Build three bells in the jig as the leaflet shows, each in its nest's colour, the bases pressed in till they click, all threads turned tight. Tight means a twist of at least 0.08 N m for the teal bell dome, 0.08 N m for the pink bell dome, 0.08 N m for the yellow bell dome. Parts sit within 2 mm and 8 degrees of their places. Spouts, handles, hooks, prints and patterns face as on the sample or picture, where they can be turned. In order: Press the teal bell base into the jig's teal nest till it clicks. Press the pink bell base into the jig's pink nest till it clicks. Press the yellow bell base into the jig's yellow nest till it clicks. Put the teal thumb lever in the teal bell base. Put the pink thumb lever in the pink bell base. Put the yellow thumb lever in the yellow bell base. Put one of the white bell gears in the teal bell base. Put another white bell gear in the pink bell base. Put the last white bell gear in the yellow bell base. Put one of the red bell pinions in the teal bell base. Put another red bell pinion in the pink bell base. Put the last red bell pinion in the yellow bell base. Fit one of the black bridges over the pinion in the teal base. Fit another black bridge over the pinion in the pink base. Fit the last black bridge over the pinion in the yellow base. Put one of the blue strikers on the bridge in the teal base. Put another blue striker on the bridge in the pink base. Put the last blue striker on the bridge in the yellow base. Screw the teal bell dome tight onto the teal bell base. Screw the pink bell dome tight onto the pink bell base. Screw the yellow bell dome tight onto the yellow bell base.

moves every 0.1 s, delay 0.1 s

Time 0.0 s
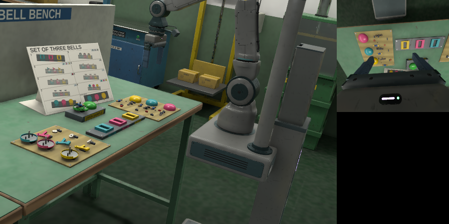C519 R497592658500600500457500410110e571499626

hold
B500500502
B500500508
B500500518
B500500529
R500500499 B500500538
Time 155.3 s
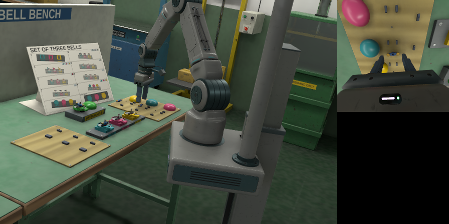C519 R490642690500600500460500408051e520521636

R500512500
R500515500
R500512499
R500508499
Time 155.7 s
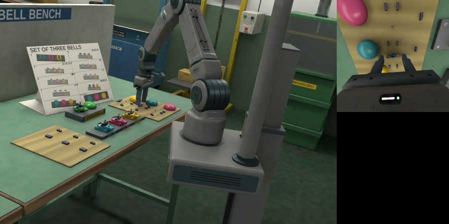C519 R490646690500600500461500408051e519523637

R500504500
hold
hold
R500500500500500500481
hold
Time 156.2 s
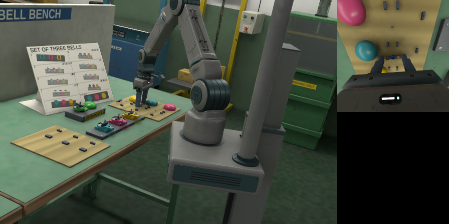C519 R490648690500600500461500408051e518524639

hold
hold
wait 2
R500493500
R500484499
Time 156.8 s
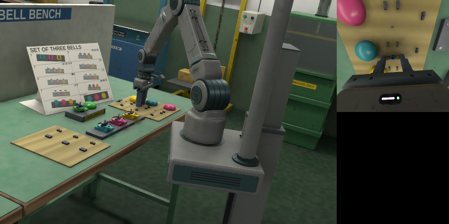C519 R490648690500600500461500408041e518524639

R499472495
R498467488500501500500
R495470477
R492477465500501500500
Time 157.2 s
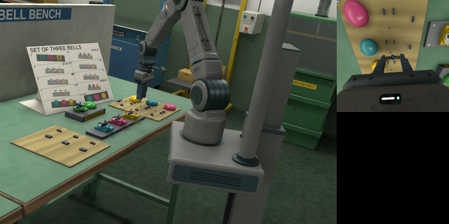C519 R489637687500600500460500408041e521519633

R489487454500501500500
R488493446
R488498443499501500500
R487499442499502500500
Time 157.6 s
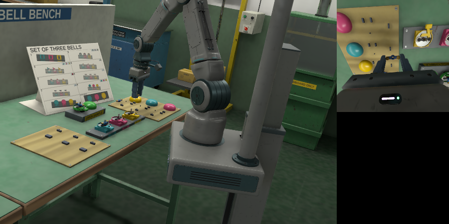C519 R484632668500600501459500409041e521512621

R487500443
R487500443500501500500
R488500443500501500500
R488500443
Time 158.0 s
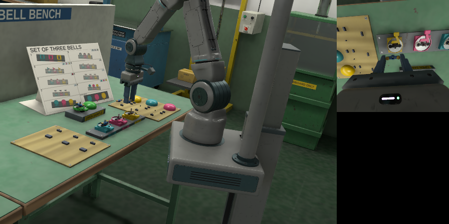C519 R478632645499600500457500410041e520507609

R489501448499501500500
R490503456500501500500
R493506469e496500494
R496508482500501500500
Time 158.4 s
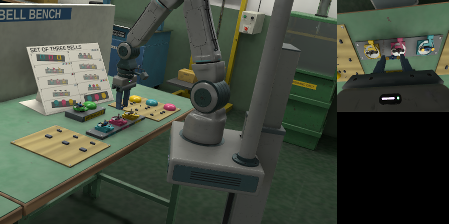C519 R472633626500600501456501410041e520505600

R499506493499501500500
hold
hold
hold
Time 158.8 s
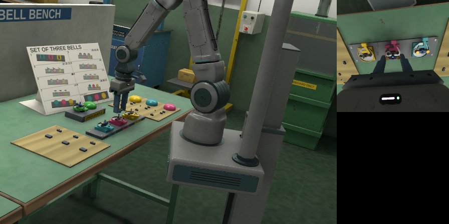C519 R471635623500600500455500411041e518506600

R499502501
R499504500
R500506500
R500505500
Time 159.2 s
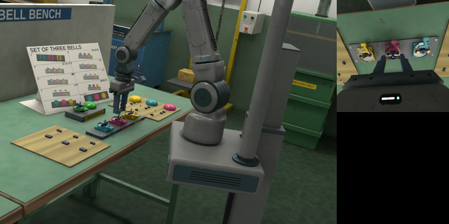C519 R471636623500600500455500411041e517506601

R500506500
R500508500
R501509500
R500508501
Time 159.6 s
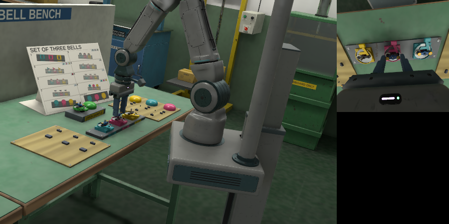C519 R471639623500600500455500411041e515507602

R500506500
R500504500
R500502500
hold
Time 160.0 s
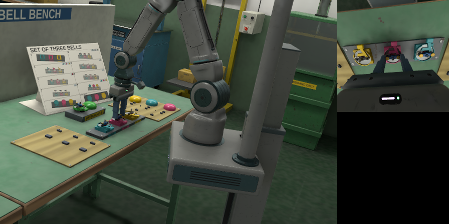C519 R471641623500600500455500411041e513508603

hold
R500500500500500500510
R500500500500500500507
hold
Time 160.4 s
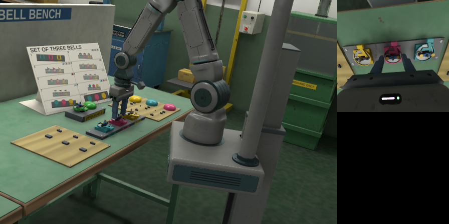C519 R471641623500600500455500411051e513508603

hold
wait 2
R500493500
R500486501
R499480507
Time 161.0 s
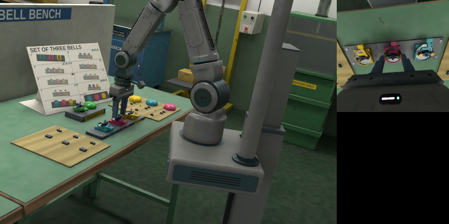C519 R471639623500600500455500411048e514508602

R498479515500500500503
R496484530500501500500
R494491543500502500500
R492497552
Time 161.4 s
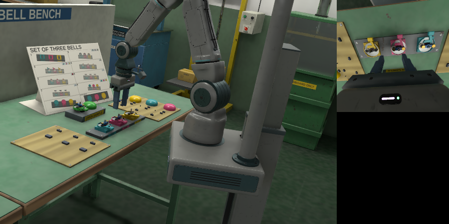C519 R471632631499600500454500411051e519506602

R492499554500502500500
R492500554500502500500
R492500554500502500500
R492500554500502500500
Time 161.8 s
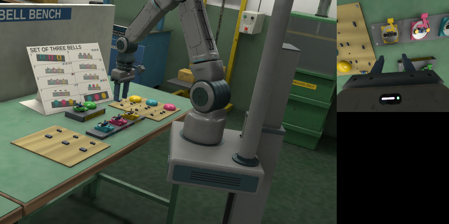C519 R469631653500600500452499412051e516510612

R492500554501502500500
R492500554501502500500
R491501554501502500500
R492504552500502500500
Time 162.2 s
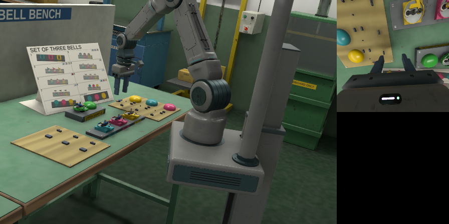C519 R466631675500600500449500414051e512517623

R493509548500502500500
R494517539
R496522527501502501500
R497521514
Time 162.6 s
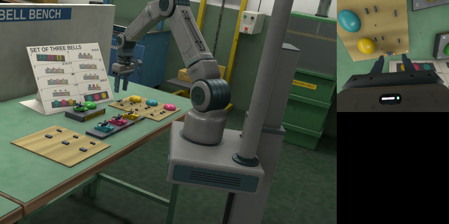C519 R465636693500600499448500415051e508527635

R499515506
R500508502
R500503500
hold
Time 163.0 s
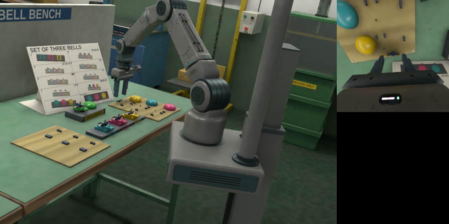C519 R464641696499600500446500416051e507531639

hold
R500500500
R500503500
R500509500
R500514500
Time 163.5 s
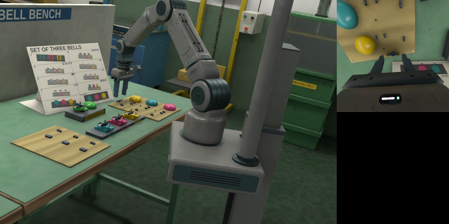C519 R464642696499600501446500416051e506531639

R500514500
R500510500
R500506500
R500503500
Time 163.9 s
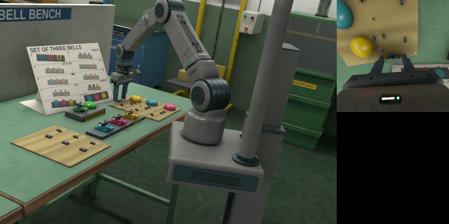C519 R464647696499600500446500416051e505534640

R500501500
hold
R500500500500500500481
hold
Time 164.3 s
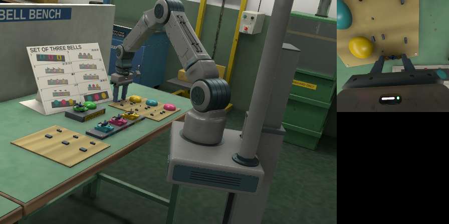C519 R464648696499600500446500416051e505534641

hold
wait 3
R500492500
R501483499
R502473495500499500500
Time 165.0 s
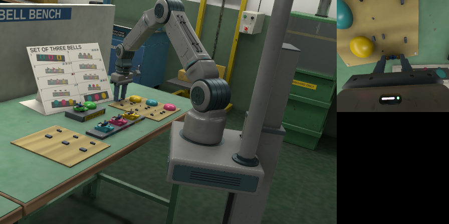C519 R464646696499600500446500416041e505534640

R504469490
R507471482500498499500
R511478473500498499500
R515486463499498500500
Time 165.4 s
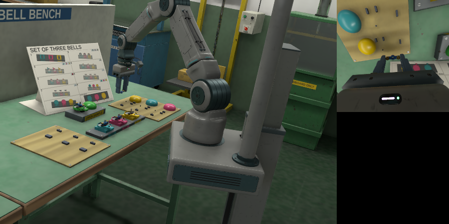C519 R466635691500600501448500415041e509526635

R518492455499498500500
R521497449500498500500
R521499446500497500500
R522500445
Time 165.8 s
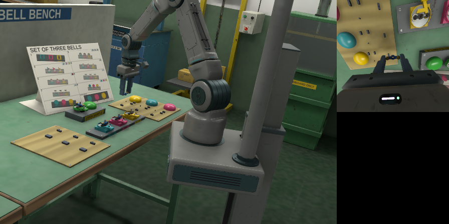C519 R473632672499600501450500413041e514516624

R521500447499498499500
R519501451499498499500
R517502458500497500500
R512505471500498500500
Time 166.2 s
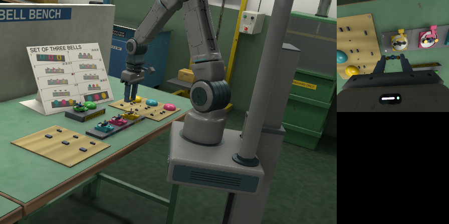C519 R480632650500600500453500412041e520508612

R507508483
hold
R501503498
hold
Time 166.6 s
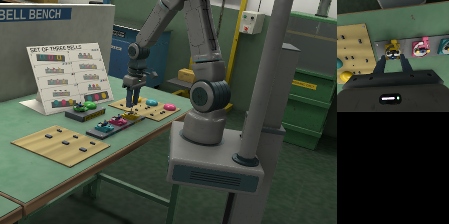C519 R482635644500600500454500411041e521507608

R500500500
hold
R500501500500499500500
R500504500
R500505500
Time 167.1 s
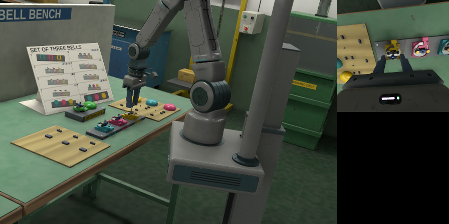C519 R482635644500600500455500411041e521507608

R501505500
R501505500
R500507500
R500509500
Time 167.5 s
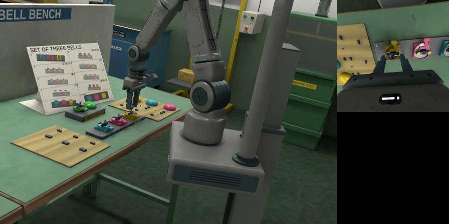C519 R482637644500600500455500411041e520507609

R500509500
R500507500
R500505500
R500503500
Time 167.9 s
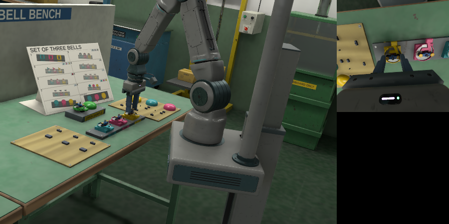C519 R482641644500600500455500411041e518509611

R500502500
hold
hold
R500500500500500500510
R500500500500500500507
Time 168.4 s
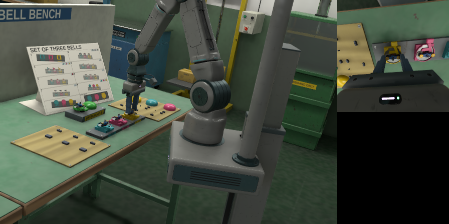C519 R482641644500600500455500411041e517509612

hold
hold
hold
hold
R500493500
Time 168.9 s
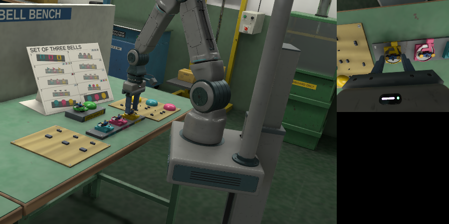C519 R482641644500600500455500411048e517509612

R500486501500499500500
R502479507500495500500
R504478515500488500523
R509483529500477500500
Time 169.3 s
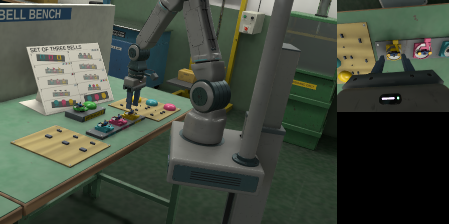C519 R483635646500600500459500409050e520507610

R512491542500467500500
R515497551500462500500
R515500553500460500500e513510534
R515500552500459500500
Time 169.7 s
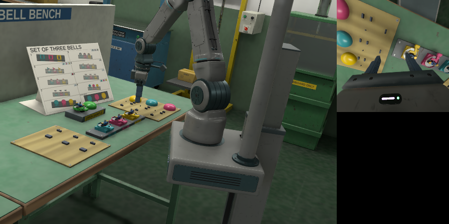C519 R488631662500600500504500400071e526508616

R515500553500459500500
R515500553500459500500
R516501553501459500500
R515503552501458500500
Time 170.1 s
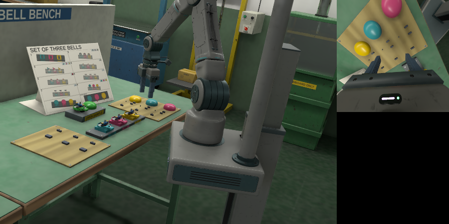C519 R496632683500600500557500418071e532513629

R514507548500459500500
R511514538500459500500
R508519528500461501500
R504519515501468501500
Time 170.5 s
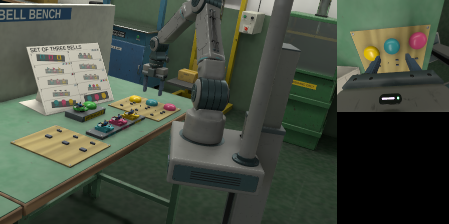C519 R502635701500600499593499463071e539521643

R502516507501478500500
R500509501501488500500
hold
hold
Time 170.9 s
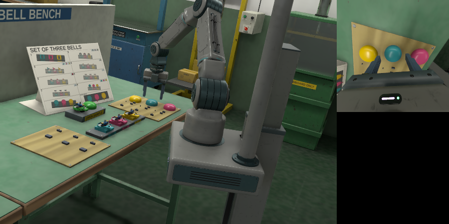C519 R503641704500600500599500489071e542527649

hold
hold
R500507500
R501514499
R500518499
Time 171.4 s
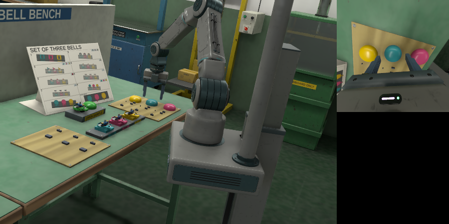C519 R503641704500600501599500489071e542527649

R500515500
R500510500
R500505500
hold
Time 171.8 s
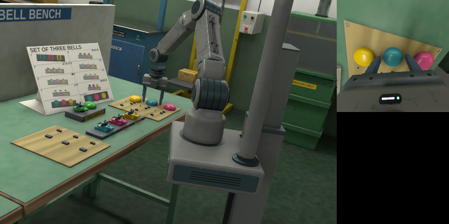C519 R503648703500600500599500489071e541530651

R500500500
R500500500500500500483
hold
hold
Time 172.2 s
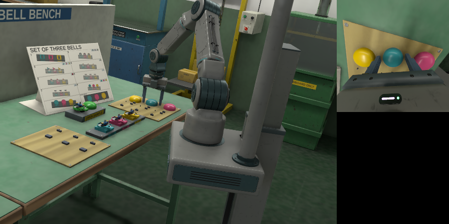C519 R503648703500600500599500489057e541530652

hold
R500500500500500500495
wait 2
R500492500
R500482499
R499470494500498500500
R496465487500495500500
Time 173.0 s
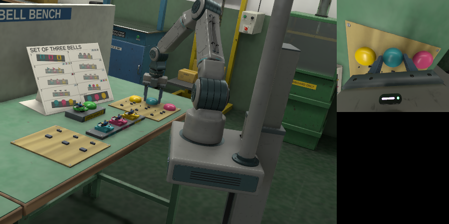C519 R503645703500600500599500489057e541528650

R490469472500488500500
R485478457500481500500
R481489447499475500500
R480496444499472499500
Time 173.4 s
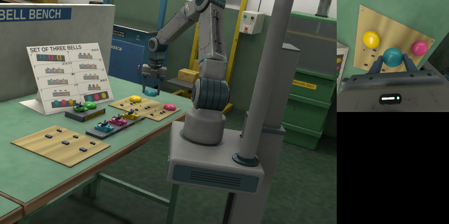C519 R499633693500600501600500504057e542519641

R480500444500470500500
R480500443500470500500
R480499443500471500500
R480500443499471500500
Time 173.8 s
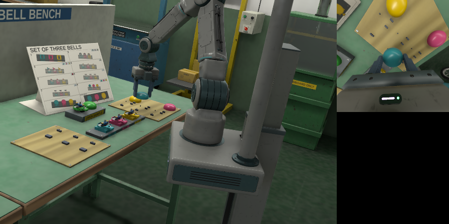C519 R490632671500600501590499544057e540513632

R480500444499471500500
R480500444499471500500
R480500444500471500500
R480500444500471500500
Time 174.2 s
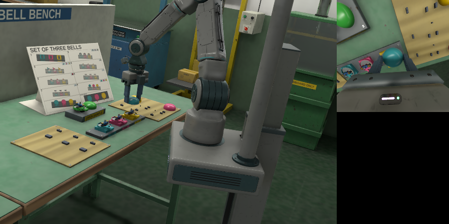C519 R481632649501600501565499576057e536510626

R480499443500471500500
R480500443499471500500e487503499
R480500443499471500500e486506505
R481500445499471500500e482508506
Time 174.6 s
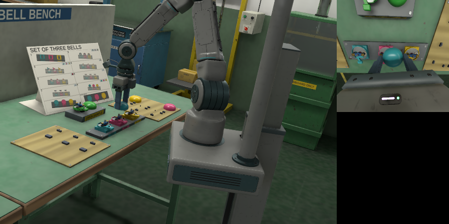C519 R471632626501600501529499596057e530510622

R482501449499472500500e479511508
R484503456500474500500e479512510
R488506470500481501500
R493507482499488501500
